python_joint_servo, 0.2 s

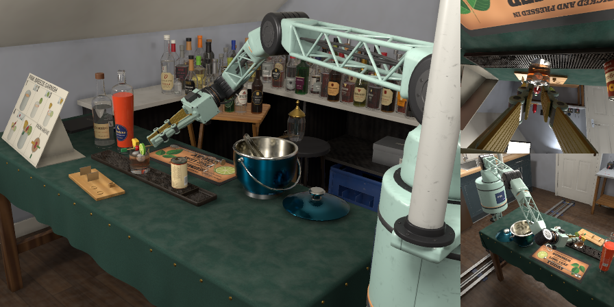R joints 23 84 41 62 79 56, 1090 -125 886, 24 84 -49, -96 27 0, 20. Torso joints 236. Base. Camera -292 931 1470, 65 -68 -35, -72 -70 1
arm.servo_j([0.396, 1.469, 0.716, 1.085, 1.375, 0.970])
arm.gripper.move(0.020)
torso.move(0.236)
base.move(0.000, 0.000, 0.000)

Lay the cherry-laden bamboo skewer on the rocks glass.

arm.servo_j([0.426, 1.436, 0.729, 1.065, 1.406, 0.978])
